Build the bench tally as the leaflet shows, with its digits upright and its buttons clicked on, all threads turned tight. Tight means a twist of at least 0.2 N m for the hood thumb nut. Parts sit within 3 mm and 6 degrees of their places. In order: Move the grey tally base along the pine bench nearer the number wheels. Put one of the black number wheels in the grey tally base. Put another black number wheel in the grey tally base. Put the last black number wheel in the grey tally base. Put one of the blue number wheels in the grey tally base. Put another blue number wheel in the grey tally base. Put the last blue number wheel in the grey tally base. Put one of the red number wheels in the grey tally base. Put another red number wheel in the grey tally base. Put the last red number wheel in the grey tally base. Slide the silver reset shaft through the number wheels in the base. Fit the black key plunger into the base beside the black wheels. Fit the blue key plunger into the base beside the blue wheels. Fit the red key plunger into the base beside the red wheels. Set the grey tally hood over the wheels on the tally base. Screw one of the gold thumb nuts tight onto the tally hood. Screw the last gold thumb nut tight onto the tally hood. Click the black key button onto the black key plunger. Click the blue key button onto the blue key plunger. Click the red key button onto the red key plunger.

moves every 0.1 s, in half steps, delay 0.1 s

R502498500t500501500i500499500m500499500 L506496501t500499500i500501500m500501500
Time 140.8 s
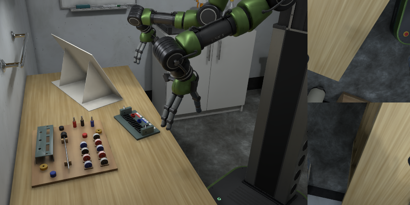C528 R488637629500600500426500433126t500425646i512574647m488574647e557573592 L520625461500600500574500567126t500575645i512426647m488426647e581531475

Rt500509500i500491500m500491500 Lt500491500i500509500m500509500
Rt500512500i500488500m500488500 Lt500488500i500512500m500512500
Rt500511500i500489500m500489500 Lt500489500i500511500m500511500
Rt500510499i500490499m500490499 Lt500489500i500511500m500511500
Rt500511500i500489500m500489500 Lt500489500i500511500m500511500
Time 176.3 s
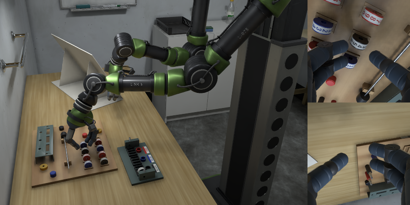C528 R450650544483595472537480409027t500477646i512521646m488522646e542615580 L433666476497599510422504437027t500522645i512478646m488479646e534597481

L504520499
hold
Lt500497500i500504500m500503500
Lt500496500m500504500
Li500504500
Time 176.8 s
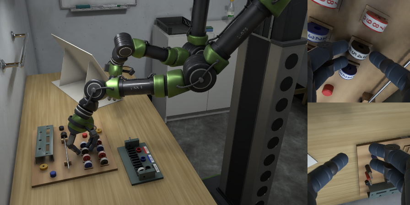C528 R450650544483595472537480409027t500477646i512521646m488522646e542615580 L433670476497599510422504437024t500521645i512480646m488480646e534596481

Lt500496500i500504500m500504500
Lt500498499i500502499m500501500
Lt500496498i500504498m500502499
Lt500493497i500507497m500503498
Lt500494498i500507498
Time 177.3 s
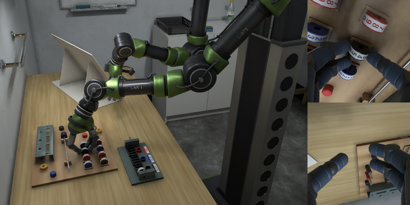C528 R450650544483595472537480409027t500477646i512521646m488522646e542615580 L433670476497599510422504437019t500518645i512481646m488484646e534596481

Lt500494498i500508498m500503499
hold
Lt500495499
hold
L502494500
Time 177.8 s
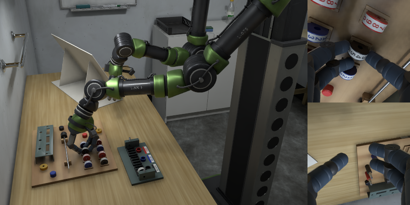C528 R450650544483595472537480409027t500477646i512521646m488522646e542615580 L433670476497599510422504437016t500517644i512481647m488488644e534596481

L510478496498500498500
L525458492495500497500
L554440481491500493500i500510497m500501500
L584432469484500490500
L611442456479498485500
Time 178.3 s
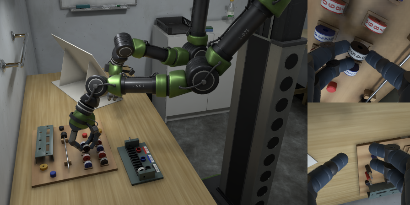C528 R450650544483595472537480409027t500477646i512521646m488522646e542615580 L438663475499600506422503437015t500517645i512481647m488488644e540601481

L628458450475498484500
L636478448475498482500
L639494446475498482500
L637508446475498482500
L633518447475498482500
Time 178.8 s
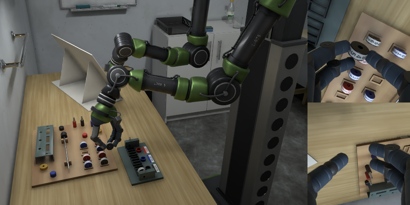C528 R450650544483595472537480409027t500477646i512521646m488522646e542615580 L463657464509599490423501436015t500517645i512481647m488489644e560610481

L615524456479498483500
L590526466484498486500
L557520479
L532512487493500495500
hold
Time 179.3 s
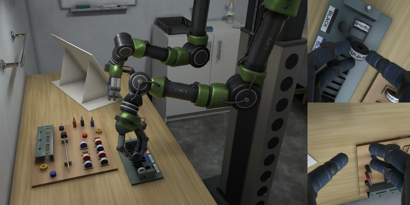C528 R450650544483595472537480409027t500477646i512521646m488522646e542615580 L482661457518596479424500435015t500517645i512481647m488489644e572613480

hold
L504500499
hold
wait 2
L502508498500498500500
L501518496
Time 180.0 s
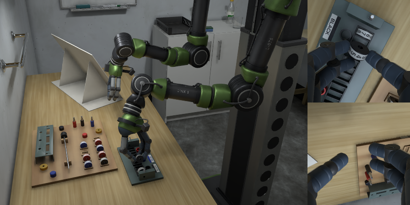C528 R450650544483595472537480409027t500477646i512521646m488522646e542615580 L483662456519596478424500435015t500517645i512481647m488489644e572613480

L503526495500496502500
L503526495
L503526495
L503524495
L503516495513500506500
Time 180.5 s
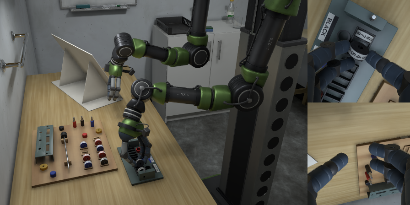C528 R450650544483595472537480409027t500477646i512521646m488522646e542615580 L484666455519596478425500434015t500517645i512481647m488489644e573613480

L504508497528500510500
L503500495539500516500
L505496493543500518500
L505496491547500517500
L505496491547500517500
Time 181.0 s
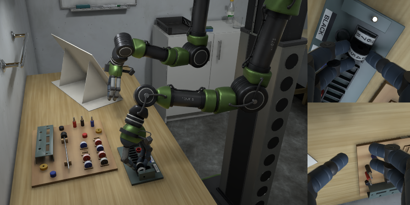C528 R450650544483595472537480409027t500477646i512521646m488522646e542615580 L484669455513599495425506434015t500517645i512481647m488489644e576614479

L505500491547500517500
L505502491543500518500
L505502493532500513500
L503502495
hold
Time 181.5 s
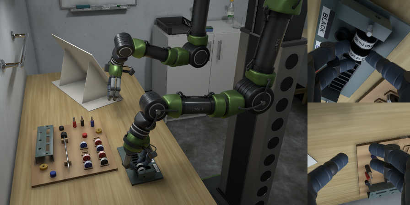C528 R450650544483595472537480409027t500477646i512521646m488522646e542615580 L484669453501596527423518438015t500517645i512481647m488489644e579614477

hold
hold
hold
L502504502
L502506502t500496499i500508498
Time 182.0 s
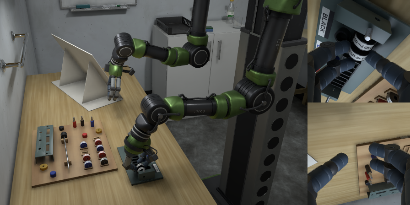C528 R450650544483595472537480409027t500477646i512521646m488522646e542615580 L484669453500596529423519439015t500517645i512481647m488489644e579614477

Lt500499499i500503499
Lt500501500i500499500m500499500
Lt500502500i500498500m500498500
hold
Lm500498500
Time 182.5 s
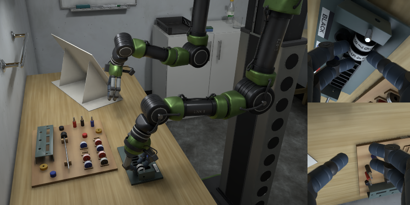C528 R450650544483595472537480409027t500477646i512521646m488522646e542615580 L484669453501596529423519439019t500519645i512480646m488487644e579614477

Li500499501
L502498502
L502490502t500501500i500498501m500499500
L496472503498500500500i500497501m500499500
L481454507494500501500t500501500i500499500m500497501
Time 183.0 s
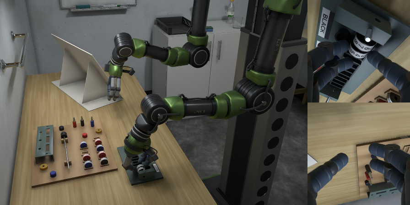C528 R450650544483595472537480409027t500477646i512521646m488522646e542615580 L484668453501596529423519439021t500520645i512478647m488486644e579614477

L446446517488500502500t500502500m500495501
L409450526482502503500i500501500m500495502
L378468535479502505500m500495502
L364484539477502506500m500497501
L374496538479502505500t500501501
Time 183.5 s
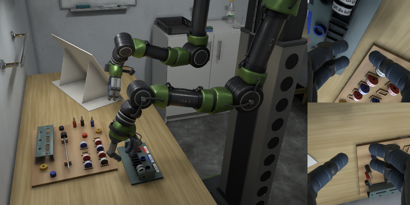C528 R450650544483595472537480409027t500477646i512521646m488522646e542615580 L469660457499598519423512438026t500522645i512478647m488480646e570612476

L398502532483502505500m500499500
L435502522488502504500
hold
hold
hold
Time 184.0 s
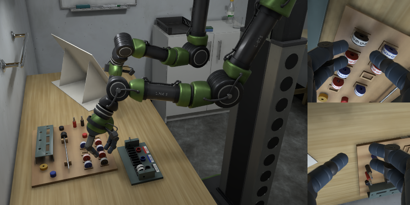C528 R450650544483595472537480409027t500477646i512521646m488522646e542615580 L453661462497599510422504438027t500523646i512478647m488479646e554608477

hold
hold
L502516502
L502534502500498502500
L504548501
L502548502
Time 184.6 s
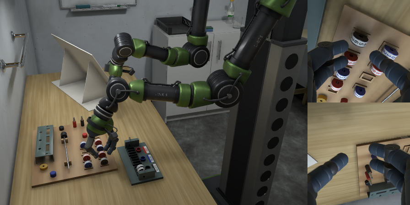C528 R450650544483595472537480409027t500477646i512521646m488522646e542615580 L452664462497599510422503438027t500523646i512478647m488479646e554608477

L502534500
L502518500
L502506500
Lt500495500i500505500m500504500
Lt500494500
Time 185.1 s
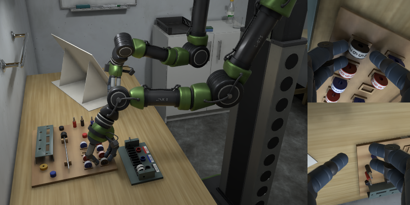C528 R450650544483595472537480409027t500477646i512521646m488522646e542615580 L452669462496599510422503437027t500523646i512478647m488479646e554608477

Lt500494500i500506500m500505500
Lt500498499i500502499m500501500
Lt500496498i500504498m500501499
Lt500493496i500507497m500503498
Lt500492497i500508497m500504498
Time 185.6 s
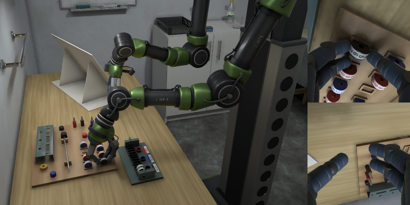C528 R450650544483595472537480409027t500477646i512521646m488522646e542615580 L453670462496599510422503437019t500518645i512481647m488483646e555608477

Li500509497m500504499
hold
hold
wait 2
L502496500
L510480498497500496500
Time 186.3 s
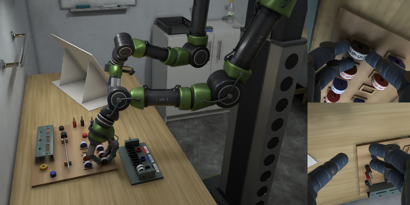C528 R450650544483595472537480409027t500477646i512521646m488522646e542615580 L453669462496599510422503437015t500516644i512481647m488488644e555608477

L524462498491500493500
L554450498480498487500
L588452496471498480500
L614466494463496473500
L626482492461496472500
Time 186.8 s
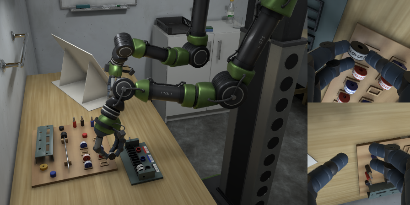C528 R450650544483595472537480409027t500477646i512521646m488522646e542615580 L464662461506600496423502436015t500516644i512481647m488488644e561610479

L612496493464496475500
L590504494473498480500
L560504497482498487500
L534504499
L516502500
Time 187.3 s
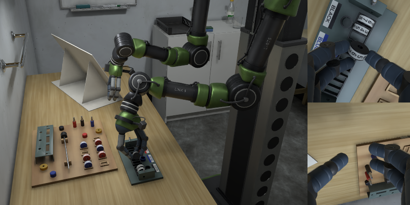C528 R450650544483595472537480409027t500477646i512521646m488522646e542615580 L481662460518596479424500435015t500516644i512481647m488488644e570613481

hold
L504500499500500498500
hold
L502498500t500495499i500511496
hold
L502500500
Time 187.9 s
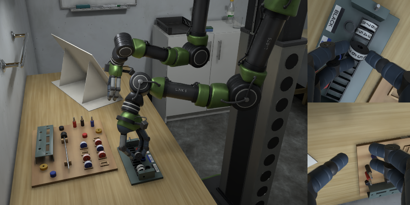C528 R450650544483595472537480409027t500477646i512521646m488522646e542615580 L482662460519596478424500435015t500517645i512481647m488488644e571613481

L502508498
L502520498500498502500
L501526496
L503528495
L503526493
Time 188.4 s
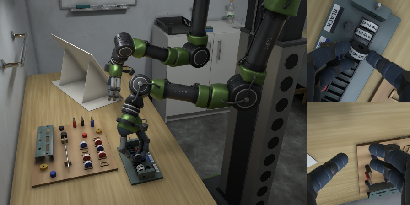C528 R450650544483595472537480409027t500477646i512521646m488522646e542615580 L482665459519596478425500434016t500517645i512482646m488488644e571613481

L503524495500500502500
L503516495513500506500
L502506498526500510500
L502498498539500514500
L503494495545500517500
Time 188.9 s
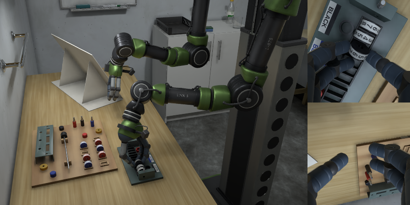C528 R450650544483595472537480409027t500477646i512521646m488522646e542615580 L482669458516598486425503434016t500517645i512482646m488488644e574613480

L505496491547500519500
L504496489547500519500
L504500489547500517500
L505502491543500516500
L505504493532500511500
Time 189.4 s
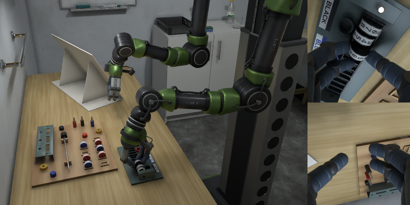C528 R450650544483595472537480409027t500477646i512521646m488522646e542615580 L482669457504598518424515437016t500517645i512482646m488488644e578614478

hold
hold
hold
hold
hold
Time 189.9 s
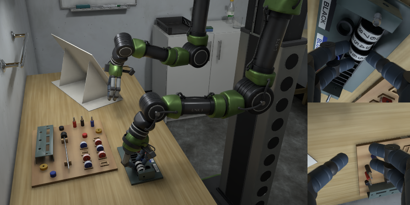C528 R450650544483595472537480409027t500477646i512521646m488522646e542615580 L483669457501596529423519439016t500517645i512482646m488488644e579614477

L502502502
Lt500495499i500507498
L502502502t500498499i500503499
Lt500501500i500499500m500499500
Lt500502500i500498500m500498500
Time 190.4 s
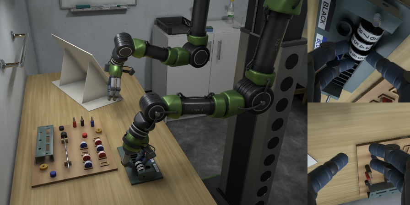C528 R450650544483595472537480409027t500477646i512521646m488522646e542615580 L483669457501596529423519439017t500518645i512480647m488488644e579614477

Lt500502500i500498500m500497500
Lt500502500
hold
Li500501500
hold
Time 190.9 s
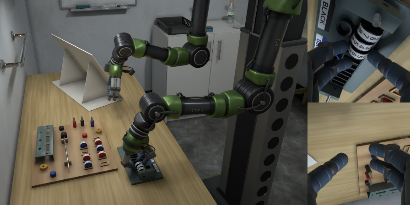C528 R450650544483595472537480409027t500477646i512521646m488522646e542615580 L483670457501596529423519439022t500520645i512479647m488485645e579614477

L502494500
L500486500t500502500m500499500
L493470505
L479454511498500500500i500499500m500497501
L448446530494500501500m500496501
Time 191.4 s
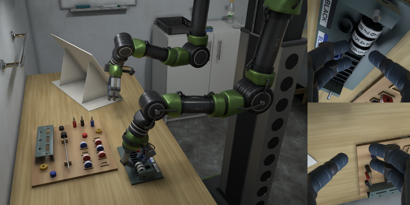C528 R450650544483595472537480409027t500477646i512521646m488522646e542615580 L482666458501596529423519439023t500522645i512480647m488484645e578614477

L413446550490500504500m500495501
L385460567486500504500m500496501
L370472575485502504500
L362486578485502504500
L361492580486502504500
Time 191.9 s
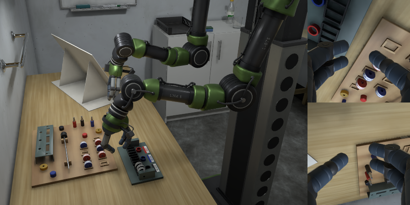C528 R450650544483595472537480409027t500477646i512521646m488522646e542615580 L460659469499598520422512438026t500522645i512479647m488479646e560610478

L361500580486500504500
L364504578486500504500
L381508569486502504500
L406508557488502504500
L441506538
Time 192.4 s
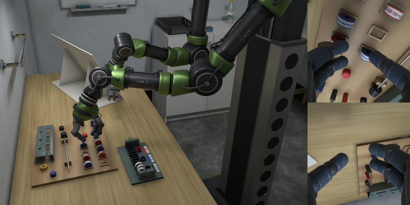C528 R450650545483595472537480409027t500477646i512521646m488522646e542615580 L434660484498599511422505438027t500522645i512479647m488479646e535597484

hold
hold
hold
hold
hold
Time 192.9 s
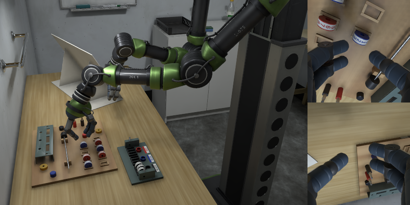C528 R450650545483595472537480409027t500477646i512521646m488522646e542615580 L430661486497599510422504438027t500522645i512479647m488479646e531594485

L502516498
L502534498500498502500
L502546498
L502548498
L502534500
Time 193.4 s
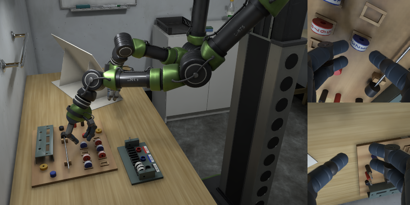C528 R450650545483595472537480409027t500477646i512521646m488522646e542615580 L430667486496599510422503437027t500522645i512479647m488479646e530594485

L502518500500500500500
hold
Lt500497500i500504500m500503500
Lt500496500i500505500m500504500
Lt500496500i500505500
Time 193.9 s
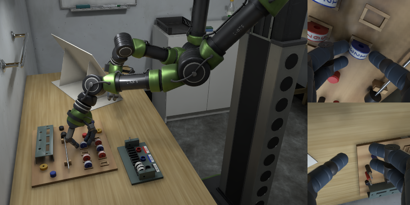C528 R450650545483595472537480409027t500477646i512521646m488522646e542615580 L430670486496599510422503437022t500520645i512481647m488481646e529593485

Lt500498500i500501500m500504500
Li500502499m500499500
Lt500495498i500505498m500502499
Lt500492497i500508497m500504498
hold
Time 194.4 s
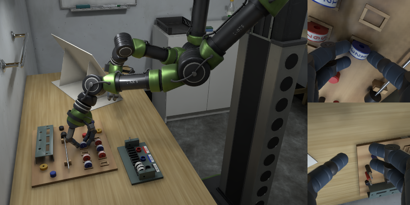C528 R450650545483595472537480409027t500477646i512521646m488522646e542615580 L430670486496599510422503437018t500518645i512482647m488484645e529593485

Li500508498
Li500509497
Lm500501500
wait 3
L504496499
L512478496498500498500
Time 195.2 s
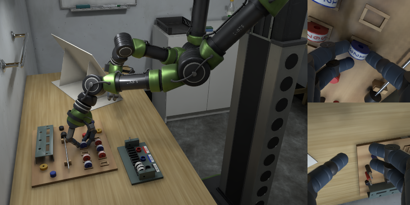C528 R450650545483595472537480409027t500477646i512521646m488522646e542615580 L430670486496599510422503437016t500517644i512481647m488487644e530593485

L525458490495500497500
L553440479489500494500
L584434469484498490500
L611444458479498485500
L626460452477498483500
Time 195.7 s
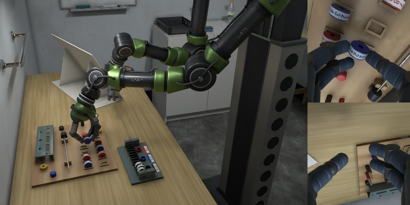C528 R450650545483595472537480409027t500477646i512521646m488522646e542615580 L436662483499600505422502437016t500517644i512481647m488487644e537598485

L636478448475498482500
L638494448475498482500
L639508446475498482500
L633520447475498482500
L615524456479498483500
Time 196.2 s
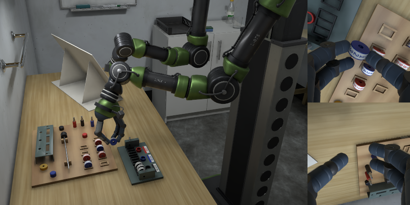C528 R450650544483595472537480409027t500477646i512521646m488522646e542615580 L465658472511599487423500436016t500517644i512481647m488487644e560610483

L588524466484498486500
L557518479489500492500
L532512487493500495500
L515506496
hold
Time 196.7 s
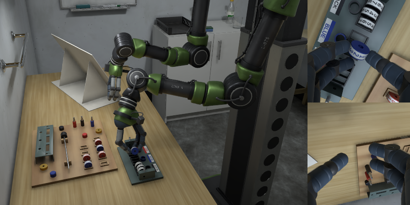C528 R450650544483595472537480409027t500477646i512521646m488522646e542615580 L479662466518596478424500435016t500517644i512481647m488487644e569612482

L504500499
hold
hold
L504510497500498500500
L504520497
L503526495498496500500t500495499i500510497
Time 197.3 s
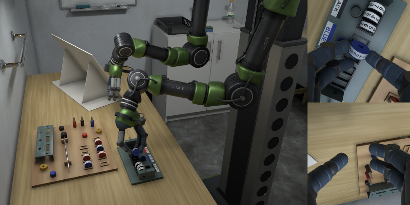C528 R450650544483595472537480409027t500477646i512521646m488522646e542615580 L480663466519596478424500435016t500517644i512481647m488487644e569612482

L504526497
L503526495
L503524495502498502500
L503516495513500506500
L502506498528500512500
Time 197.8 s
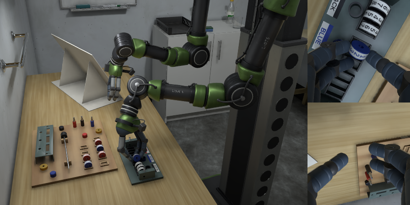C528 R450650544483595472537480409027t500477646i512521646m488522646e542615580 L480669465518596479425500433016t500517645i512482647m488487644e569612482

L504498497539500514500
L503494495545500517500
L505496493547500517500
L505496491547500519500
L506500489547500517500
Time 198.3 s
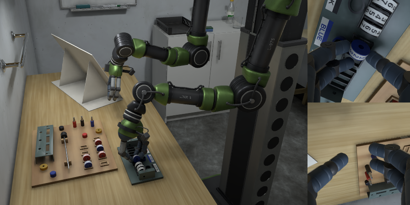C528 R450650544483595472537480409027t500477646i512521646m488522646e542615580 L480669465508599508425512435016t500517645i512482647m488487644e575614479

L505502491543500518500
L505502493532500511500
L503502495517500507500
hold
hold
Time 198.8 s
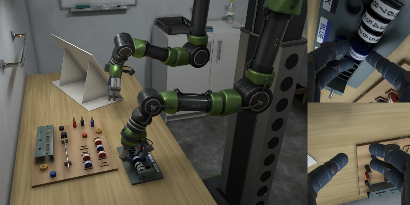C528 R450650544483595472537480409027t500477646i512521646m488522646e542615580 L481669464501596528424519438016t500517645i512482647m488487644e578614478

hold
L502500502
hold
hold
hold
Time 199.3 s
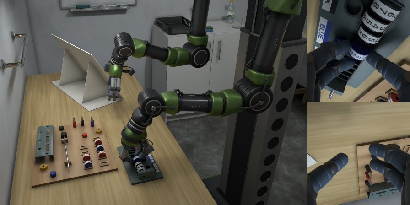C528 R450650544483595472537480409027t500477646i512521646m488522646e542615580 L481669464500596528423519438016t500517645i512482647m488487644e578614478

hold
hold
L502500500
L502502500t500496498i500508497
Lt500499499i500503499
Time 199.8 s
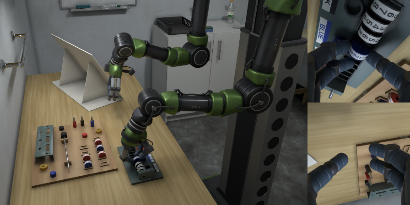C528 R450650544483595472537480409027t500477646i512521646m488522646e542615580 L481669464500596528423518438016t500517645i512482647m488487644e578614478

Lt500501500i500499500m500499500
Lt500502500i500498500m500498500
Li500498500m500497500
Lt500501500m500498500
hold
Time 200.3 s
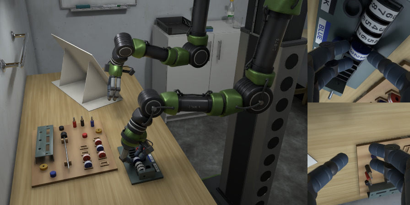C528 R450650544483595472537480409027t500477646i512521646m488522646e542615580 L481669464500596528423519438020t500520645i512480646m488485644e578614478

L502494502
L502488502t500501500i500497500m500499500
L498472502
L489456506498500500500t500502500i500499500m500497501
L461448520494500501500m500496501
